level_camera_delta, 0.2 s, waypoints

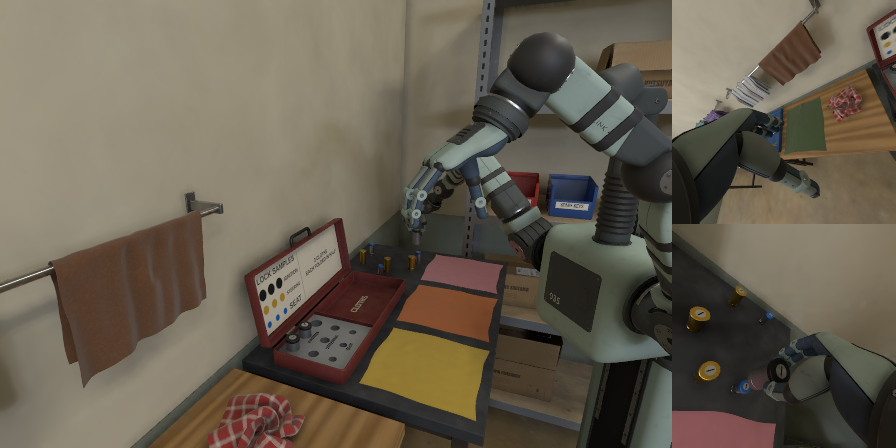R 296 485 1409, 0 100 0, -65 0 76, 26, tips 13 18 104, 20 57 105, 5 56 105, -8 36 47. L 139 145 488, 0 100 0, 99 0 16, 81, tips 13 10 103, 18 -89 104, 3 -89 105, -11 -90 102. Base. Camera 616, -1 30 95, 100 2 0

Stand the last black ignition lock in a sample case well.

R472499461500492500485t501514496i499492498m500493498r500500500 L501500500500500500500 B500500500
